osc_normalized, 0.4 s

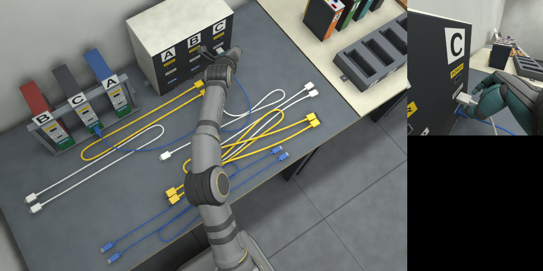R 644 -336 106, 62 -2 -78, 0 -100 2, 17, tips 13 18 104, 13 60 105, 6 36 62. Base. Camera 87 95 1127, 32 -20 -92, -54 -84 0

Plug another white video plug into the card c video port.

[-0.238, 0.001, 0.186, 0.000, 0.000, 0.000, 0.59, 0.000, 0.000, 0.000, 0.000, 0.000, 0.000, 0.000, 0.000, 0.000, 0.000, 0.000, 0.000]
